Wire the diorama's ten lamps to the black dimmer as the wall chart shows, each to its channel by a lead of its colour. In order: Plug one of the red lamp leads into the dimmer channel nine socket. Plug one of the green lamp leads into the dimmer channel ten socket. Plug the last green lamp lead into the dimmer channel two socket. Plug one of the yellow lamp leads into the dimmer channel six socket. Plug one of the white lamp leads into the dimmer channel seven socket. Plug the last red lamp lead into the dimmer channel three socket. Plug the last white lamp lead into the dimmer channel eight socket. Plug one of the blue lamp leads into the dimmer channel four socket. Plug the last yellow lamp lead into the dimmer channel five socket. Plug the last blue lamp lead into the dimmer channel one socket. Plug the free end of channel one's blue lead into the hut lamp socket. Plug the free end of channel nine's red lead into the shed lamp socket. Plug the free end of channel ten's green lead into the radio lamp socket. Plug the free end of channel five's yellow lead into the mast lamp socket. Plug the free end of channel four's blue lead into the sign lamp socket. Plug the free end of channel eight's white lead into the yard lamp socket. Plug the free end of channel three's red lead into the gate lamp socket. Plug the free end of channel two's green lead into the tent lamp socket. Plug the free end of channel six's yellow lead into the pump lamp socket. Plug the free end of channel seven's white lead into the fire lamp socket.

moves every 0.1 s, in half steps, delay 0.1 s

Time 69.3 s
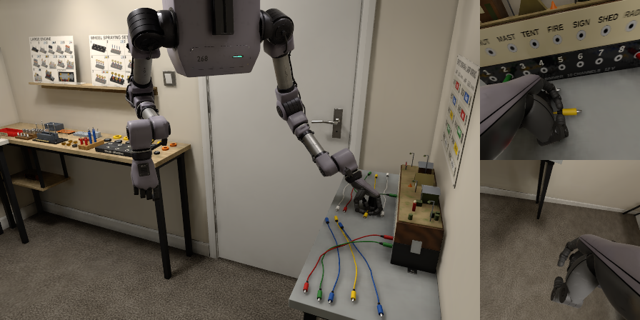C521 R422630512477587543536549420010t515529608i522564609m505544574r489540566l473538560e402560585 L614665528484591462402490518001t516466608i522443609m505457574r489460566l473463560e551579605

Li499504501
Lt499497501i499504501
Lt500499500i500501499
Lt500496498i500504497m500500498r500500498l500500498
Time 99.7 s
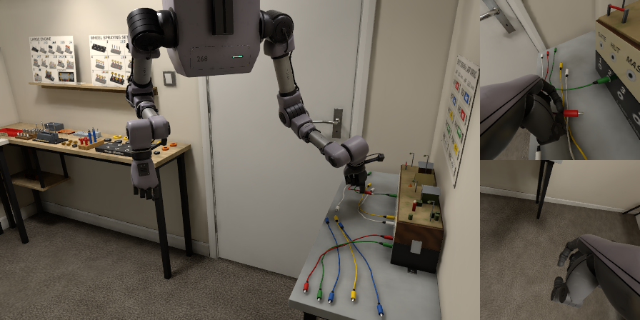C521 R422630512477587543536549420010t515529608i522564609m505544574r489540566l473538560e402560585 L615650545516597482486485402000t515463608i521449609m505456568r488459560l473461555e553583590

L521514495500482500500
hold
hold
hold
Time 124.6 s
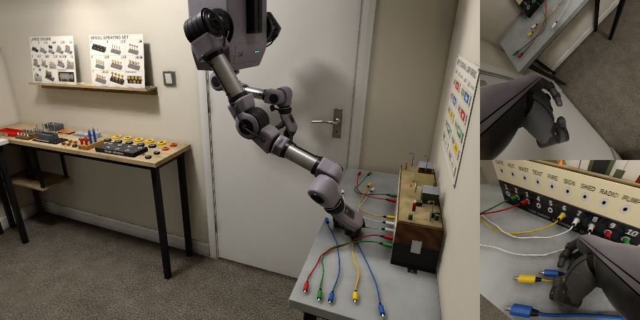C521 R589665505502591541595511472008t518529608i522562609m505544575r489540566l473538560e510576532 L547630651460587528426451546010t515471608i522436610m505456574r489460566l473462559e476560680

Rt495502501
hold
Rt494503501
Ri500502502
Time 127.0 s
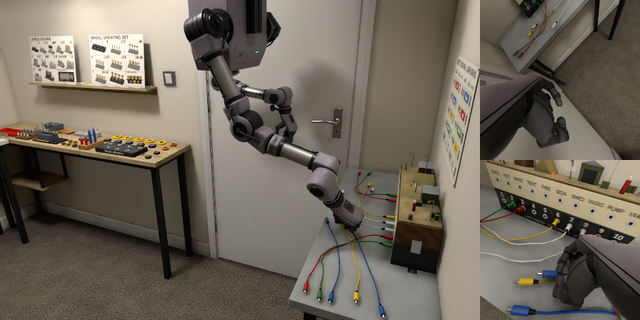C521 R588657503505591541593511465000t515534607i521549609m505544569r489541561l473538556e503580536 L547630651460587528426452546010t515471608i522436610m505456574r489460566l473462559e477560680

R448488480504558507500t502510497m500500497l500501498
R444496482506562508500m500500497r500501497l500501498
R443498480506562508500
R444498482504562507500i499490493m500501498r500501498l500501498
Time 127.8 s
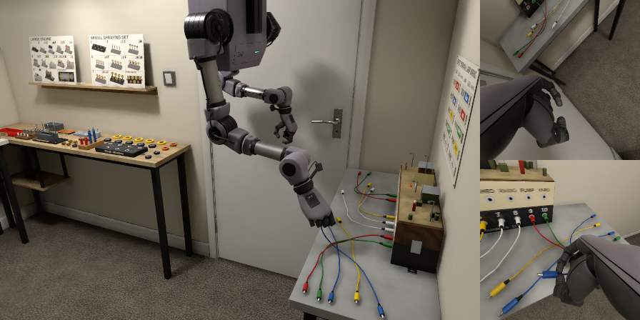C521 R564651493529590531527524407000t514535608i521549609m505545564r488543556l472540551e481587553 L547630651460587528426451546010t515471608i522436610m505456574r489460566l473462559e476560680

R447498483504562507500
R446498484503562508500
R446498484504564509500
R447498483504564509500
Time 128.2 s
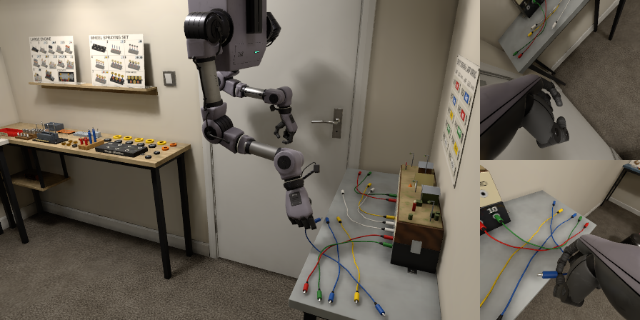C521 R553651489536591519481527406000t514535608i521549609m505545563r488543556l472540551e478587556 L547630651460587528426451546010t515471608i522436610m505456574r489460566l473462559e476560680

R447498483504562509500
R447498483506560508500
R449496482506562508500
R450496483504562509500
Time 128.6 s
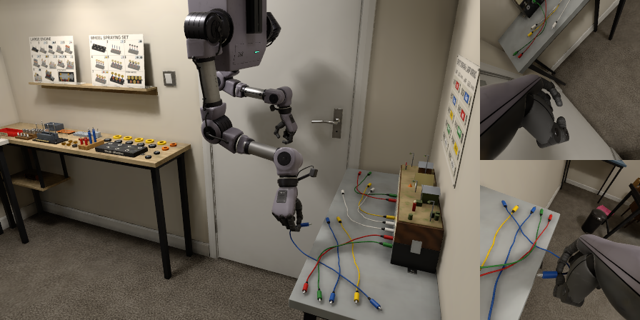C521 R543650485537593507444528422000t514535608i521549609m505545563r488543556l472540551e478587555 L547630651460587528426451546010t515471608i522436610m505456574r489460566l473462559e476560680

R450498483504562509500
R448498480504562509500
R449498482507562510500
R452498482507560510500
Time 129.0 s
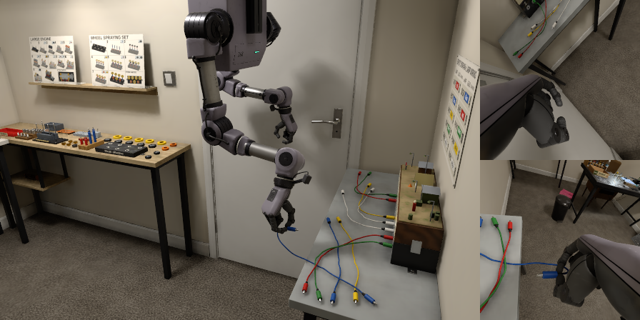C521 R532649481532595494414526456000t514535608i521549609m505545563r488543556l472540551e479587550 L547630651460587528426452546010t515471608i522436610m505456574r489460566l473462559e476560680

R457496483506554508500
R465498488504542507500
R477498491502526503500
R491500497501512502500t502507497i499492495m500500499l500501499
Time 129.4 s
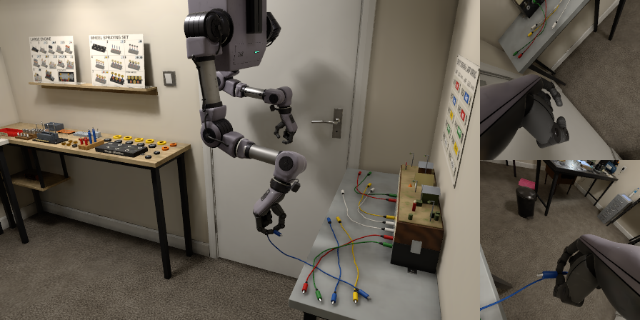C521 R522649477522597486403522495000t514535608i521549609m505545563r488543556l472540551e479586541 L547630651460587528426452546010t515471608i522436610m505456574r489460566l473462559e476560680

Rt502504499i500495497
R500500500501500502500
Rm500500501r500500501l500500501
Rl500499501
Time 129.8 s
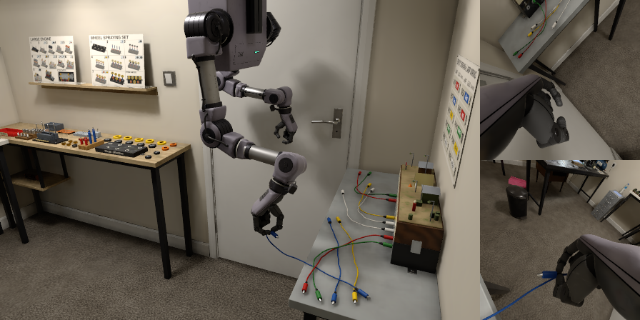C521 R521649477521597486402521499000t514534608i521549610m505545563r488543556l472540550e479586540 L547630651460587528426452546010t515471608i522436610m505456574r489460566l473462559e476560680

hold
hold
hold
B500500501
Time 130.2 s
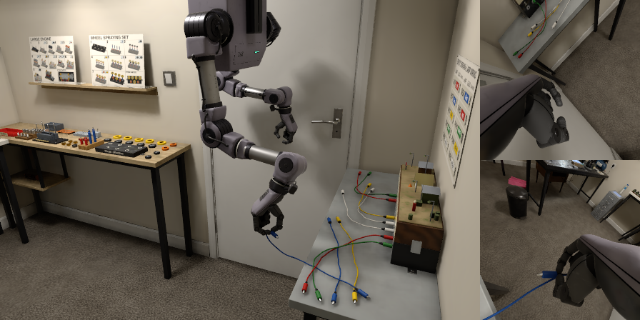C521 R521649476521597486402521499000t514534609i521549610m505545564r488543557l472540552e479586540 L547630651460587528426452546010t515471608i522436610m505456574r489460566l473462559e476560680

B500500508
B501499518
B501499530
B502499541
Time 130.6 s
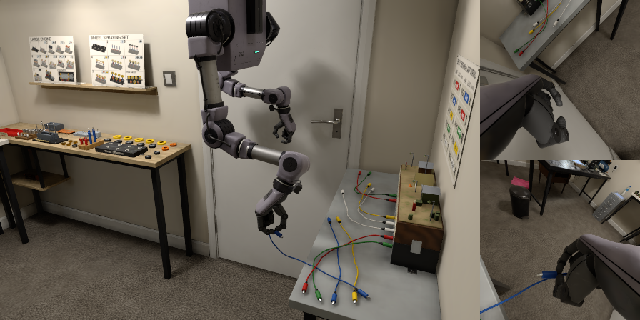C521 R525649477521597487402521495000t514534609i521549610m505545564r488543557l472540552e480586540 L545630653459587527424452544010t515471608i522436610m505456574r489460566l473462559e475560680

B502500551
B502500557
B502499565
B503499570
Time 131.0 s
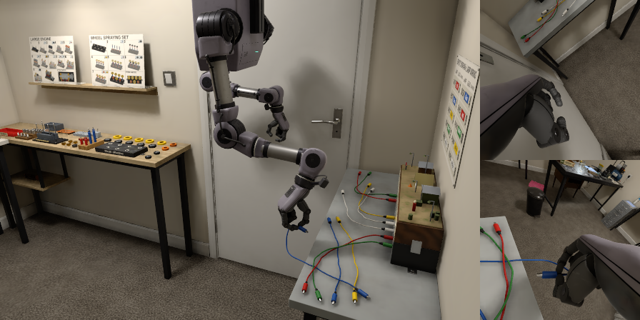C521 R545649484523597491404521480000t514534609i521549610m505545564r488543557l472540551e490586538 L538630660456587520418452531010t515471608i522436610m505456574r489460566l473462559e464560676

B503499576
B503499578
B503499581
B503499579
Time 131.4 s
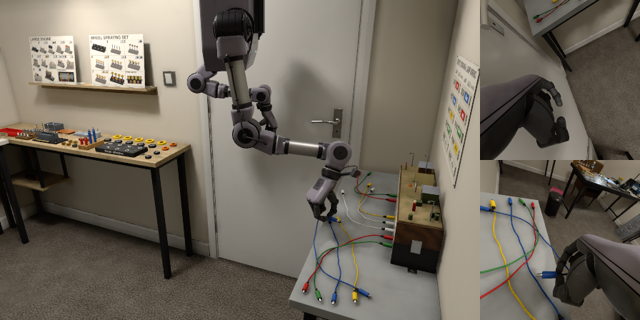C521 R575649500524597497413520456000t514534609i521549610m505545564r488543557l472540551e510586539 L522630669452587507413452509010t515471608i522436610m505456574r489460566l473462559e446560664

B503499576
B503499572
B503499569
R500500500500500498500 B503499563
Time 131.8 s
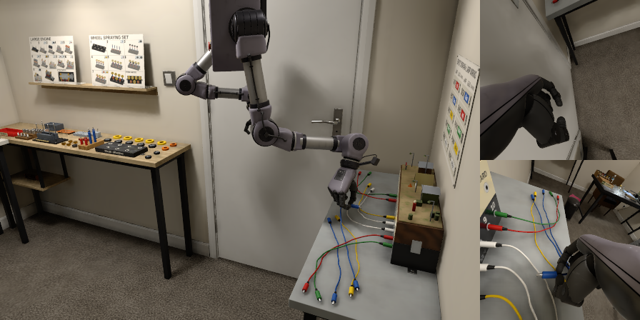C521 R594649518525597501423520439000t514534609i521549610m505545564r488543557l472540551e521586542 L510630672452588498413452492010t515471608i522436610m505456574r489460566l473462559e437560655

B502499553
B502500546
B501500535
B501500525
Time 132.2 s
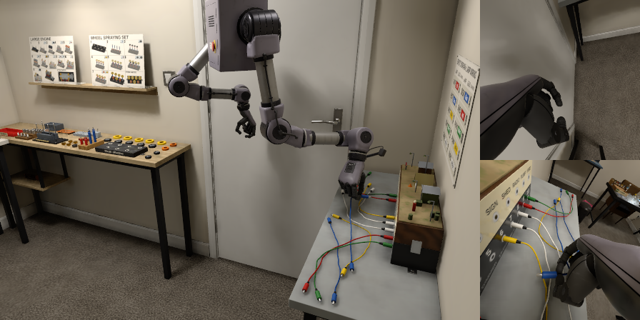C521 R608649535525597505434521428000t514534609i521549610m505545564r488543557l472540551e532586548 L499630674453588490415452478010t515471608i522436610m505456574r489460566l473462559e429560642

B501500514
hold
hold
hold
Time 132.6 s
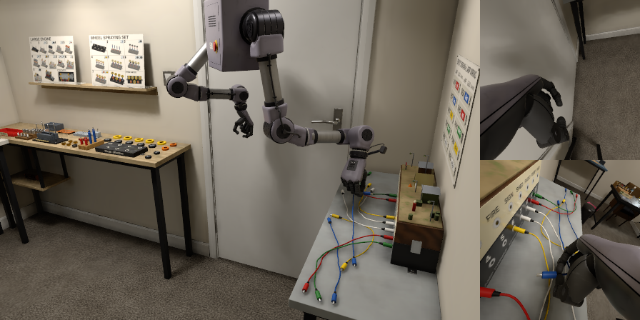C521 R610649538525597506436521426000t514534609i521549610m505545564r488543557l472540551e534586549 L497630674453587489416452476010t515471608i522436610m505456574r489460566l473462559e428560641

hold
hold
R512508495500510500500
R523518491500520500500
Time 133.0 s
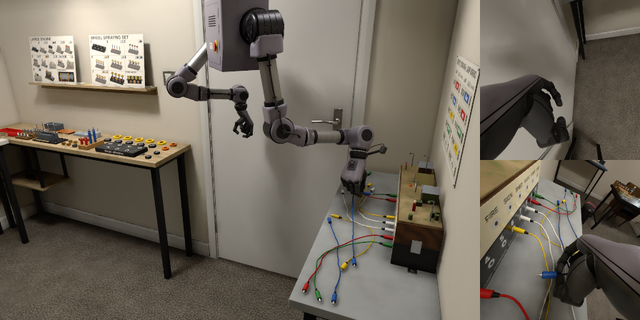C521 R610649538525597506435521427000t514534609i521549610m505545564r488543557l472540551e534586549 L497630674453587489416451476010t515471608i522436610m505456574r489460566l473462559e428560641

R529520491500524500500
R523518491500522500500t502506498i500494496
R514510493500514500500t502507497i500493495
Rt502505498i500494496
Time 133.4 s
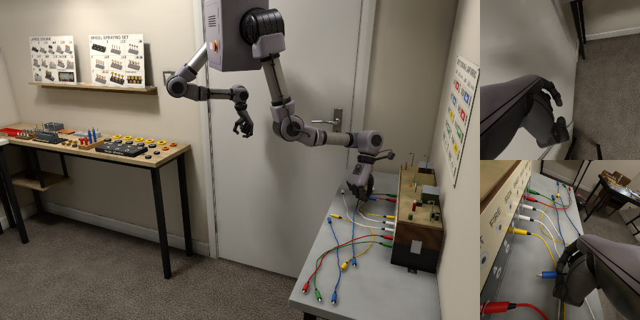C521 R615653536525597502424521439000t514534609i521549610m505545564r488543557l472540551e543584549 L497630674453587489416452476010t515471608i522436610m505456574r489460566l473462559e428560641

hold
hold
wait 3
R516506492500504502500
R531512483500506502500
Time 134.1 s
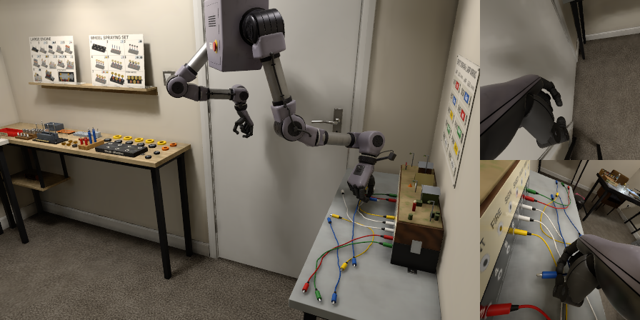C521 R615654535525597502424521439000t514534609i521549610m505545564r488543557l472540551e546584549 L497630674453587489416451476010t515471608i522436610m505456574r489460566l473462559e428560641

R542510480500504502500t502506498
R540510479t502507497i500493495
R535506484t502508497i500492495
R526502488i499491494m500500499r500500499
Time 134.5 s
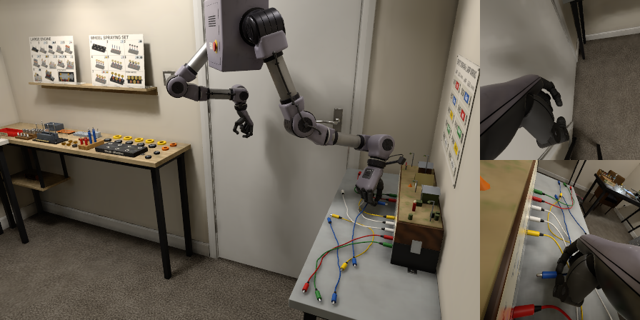C521 R624656531524597501422519441000t514534608i521549610m505545564r488543557l472540551e556580548 L497630674453587489416452476010t515471608i522436610m505456574r489460566l473462559e428560641

R515502491i499492495l500501499
R512500495t502505498i500494496
R509500496
R511498497m500500501r500500501l500499501
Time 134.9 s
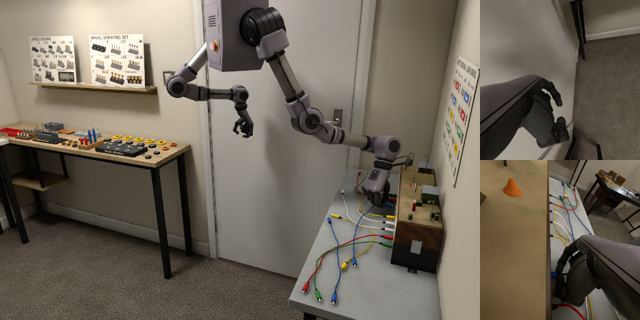C521 R627656530524597501422519441000t514534609i521549610m505545563r488543556l472540551e559579548 L497630674453587489416452476010t515471608i522436610m505456574r489460566l473462559e428560641

R511496497
R514496495t502506498
Rt502507497i499493495
Rt503508497i500492494r500500499l500501500
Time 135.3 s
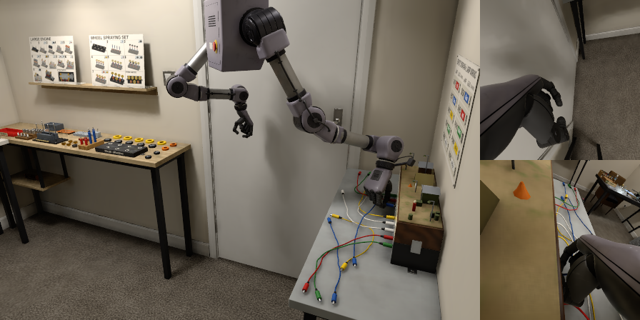C521 R629656529523597501422519441000t513535608i521549610m505545564r488543557l472539552e561578548 L497630674453587489416451476010t515471608i522436610m505456574r489460566l473462559e428560641

Rt503508497i499491494m500500499l500501499
Rt503509496i499490493
Ri499489492
Rt503509496
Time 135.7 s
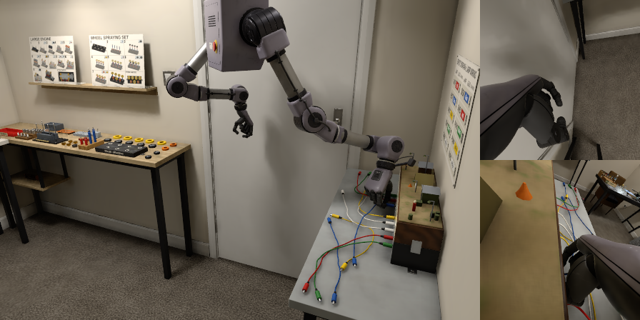C521 R629656529523597501422519441000t513535608i521549610m505545563r488543556l472540551e561578548 L497630674453587489416451476010t515471608i522436610m505456574r489460566l473462559e428560641

hold
hold
R511496499
R515498498
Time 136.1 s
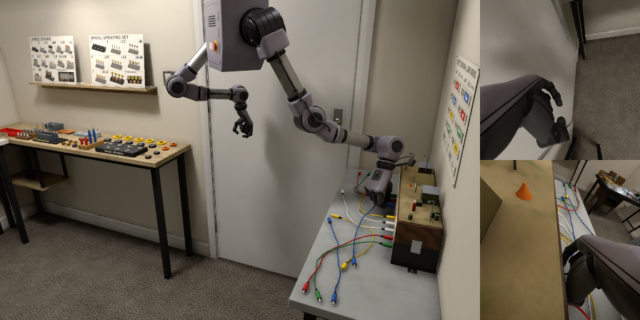C521 R629656529523597501422519441000t513535608i521549610m505545563r488543556l472540551e561578548 L497630674453587489416451476010t515471608i522436610m505456574r489460566l473462559e428560641

R519496497
R520494495
R522492493
R522490493
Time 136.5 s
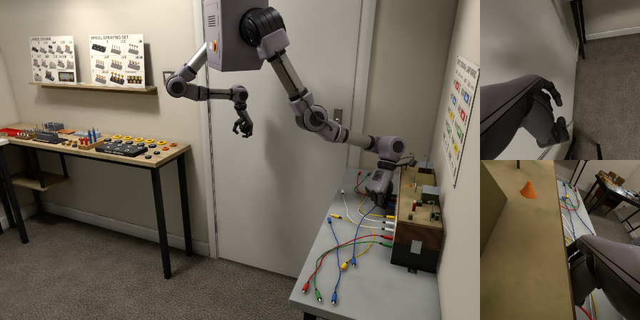C521 R629657529523597501421519441000t513536607i521550610m505545563r488543556l472540551e564576549 L496630674453587489416451476010t515471608i522436610m505456574r489460566l473462559e428560641

R524490494
hold
R520490495
R520488495
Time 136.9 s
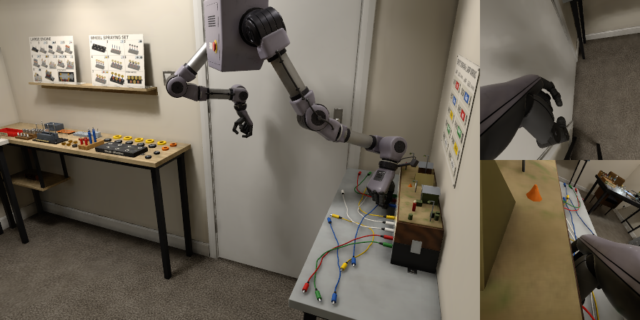C521 R630656528523597501421519441000t513537607i521550610m505545563r488543556l472540551e565576549 L496630674453587489416451476010t515471608i522436610m505456574r489460566l473462559e428560641

hold
hold
R509494498
R500500502500500500500t504505498i500492494m500500501r500500501l500499501
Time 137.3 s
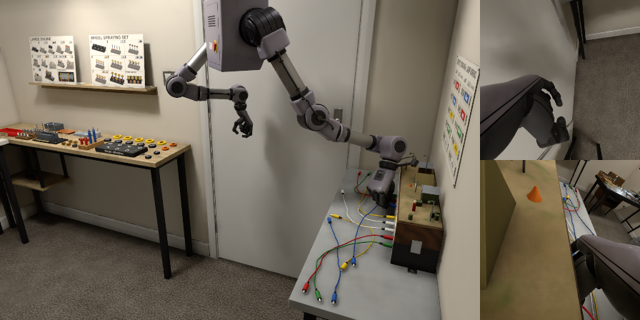C521 R631656528523597501421519441000t513537607i521550610m505545563r488543556l472540551e564576549 L496630674453587489416451476010t515471608i522436610m505456574r489460566l473462559e428560641

R497500503t503499500i500502497m500499505r500499505l500499504
R497496503t502494501i501512499m500499509r500500507l501498508
R486480507500496500500t501492502i501513500m500501507r500498508
R470462513500490500500t501492501i501511501m500500506r500498506
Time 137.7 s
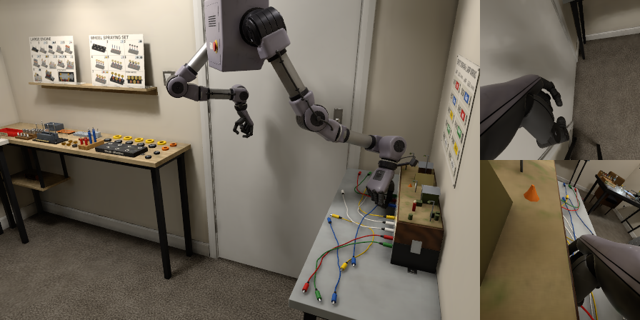C521 R630656529523597501421519441000t515535608i522554608m505544568r488542560l473539555e563577549 L497630674453587489416451476010t515471608i522436610m505456574r489460566l473462559e428560641

R440462524500474500500t500497500i500504501
R420472530500458498500i500501500l500500501
R428484517503446497500
R453492499503440495500
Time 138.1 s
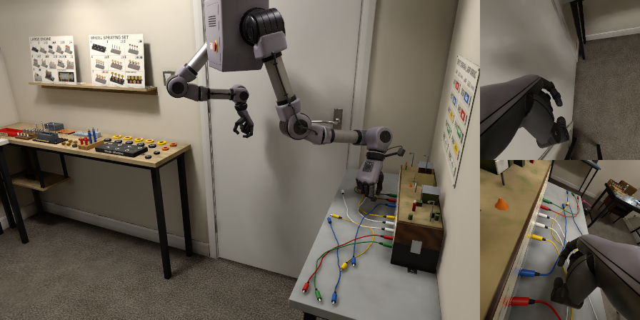C521 R617648534523597507438520425010t515528608i522564610m505544574r489540566l473538559e538586546 L497630674453587489416451476010t515471608i522436610m505456574r489460566l473462559e428560641

R474498487502438492500
R477502484504438491500
R480502483504438491500
R482500481502438490500
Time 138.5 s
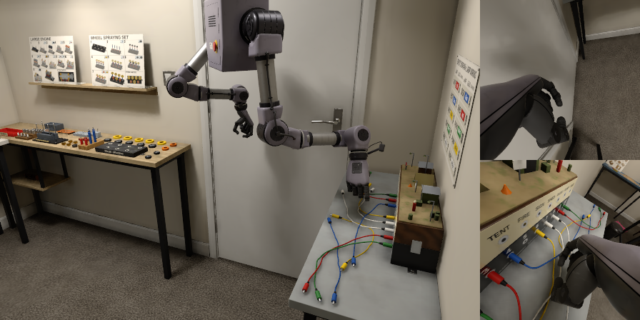C521 R611648532523596519473524407010t515529608i522564609m505544574r489540566l473538560e526587541 L497630674453587489416451476010t515471608i522436610m505456574r489460566l473462559e428560641

R484500484504438491500
R482502481504438491500
R484502482504438491500
R484502484504438491500
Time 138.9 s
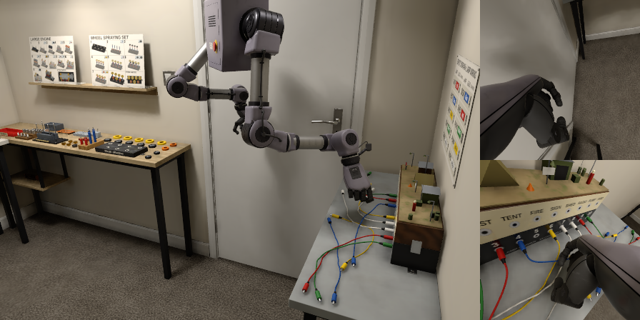C521 R608648529518594530519527406010t515529608i522564609m505544574r489540566l473538560e513584529 L497630674453587489416451476010t515471608i522436610m505456574r489460566l473462559e428560641

R484500484504440491500
R484500484504438491500
R484502482504438491500
R486502482504438491500
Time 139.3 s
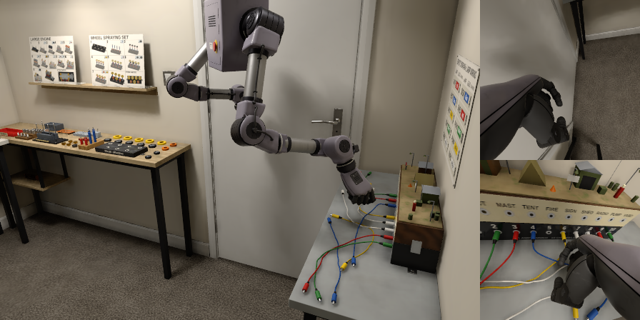C521 R603648526506592539565526429010t515529608i522564609m505544574r489540566l473538560e505575510 L497630674453587489416451476010t515471608i522436610m505456574r489460566l473462559e428560641

R484502484506438491500
R484500484506438491500
R486500482504438493500
R486502482504440493500
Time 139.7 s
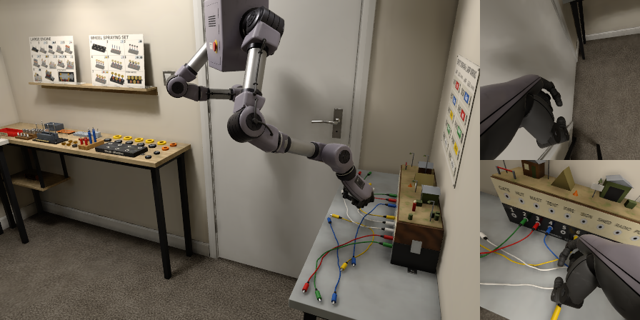C521 R599648522493591542592523467010t515529608i522564609m505544574r489540566l473538560e506566495 L497630674453587489416451476010t515471608i522436610m505456574r489460566l473462559e428560641

R485502484504438493500
R485502484504438493500
R485500484504440493500
R485500484504440493500
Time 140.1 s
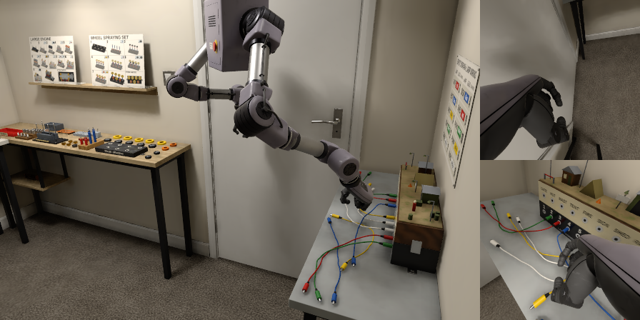C521 R596649519480591537598517512010t515529608i522564609m505544574r489540566l473538560e514557485 L497630674453587489416451476010t515471608i522436610m505456574r489460566l473462559e428560641

R485506486504440493500
R488510489504444493500
R492524492503460497500
R495536495502476499500
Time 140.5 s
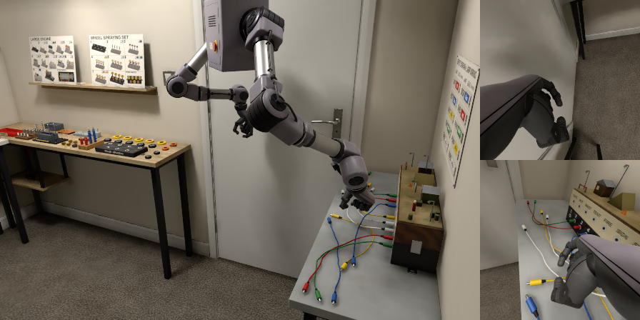C521 R592650516472592528585510551010t515529608i522564609m505544574r489540566l473538560e522557484 L497630674453587489416452476010t515471608i522436610m505456574r489460566l473462559e428560641

R496528499
hold
hold
hold
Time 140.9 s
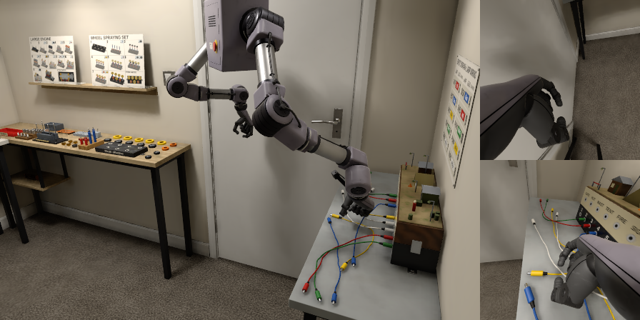C521 R592655515470591528582510557010t515529608i522564609m505544574r489540566l473538560e523560487 L497630674453587489416452476010t515471608i522436610m505456574r489460566l473462559e428560641

hold
R500500500
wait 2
R492514515
R485528527
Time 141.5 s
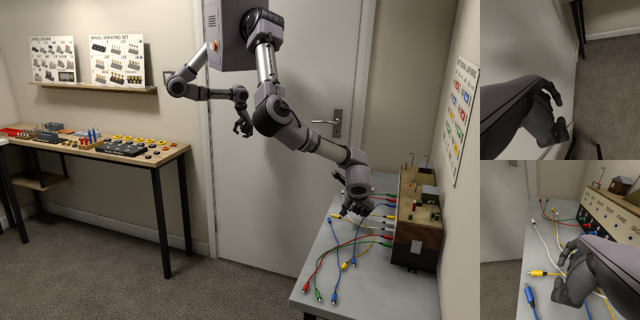C521 R591656516470591527582510557010t515529608i522564609m505544574r489540566l473538560e522561488 L497630674453587489416452476010t515471608i522436610m505456574r489460566l473462559e428560641

R480538532
R483540527
R490534516
R496526507
